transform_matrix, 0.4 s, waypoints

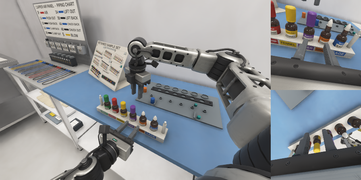R 452 -291 129, 4 -2 -100, -99 -11 -3, 34. L 367 -204 46, 42 -89 -17, -91 -43 0, 42. Base. Camera 113 -50 423, 69 -47 -55, -57 -82 0
right matrix: 0.111 -0.993 0.036 0.452 -0.994 -0.111 -0.015 -0.291 0.019 -0.034 -0.999 0.129; gripper: 0.034
left matrix: 0.073 -0.905 0.419 0.367 -0.157 -0.425 -0.891 -0.204 0.985 -0.001 -0.173 0.046; gripper: 0.042
base: 0.000 0.000 0.000

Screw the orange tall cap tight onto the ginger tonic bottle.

right matrix: 0.594 -0.799 0.098 0.516 -0.799 -0.599 -0.042 -0.370 0.092 -0.054 -0.994 0.107
left matrix: 0.073 -0.905 0.420 0.341 -0.157 -0.426 -0.891 -0.211 0.985 -0.001 -0.173 0.046
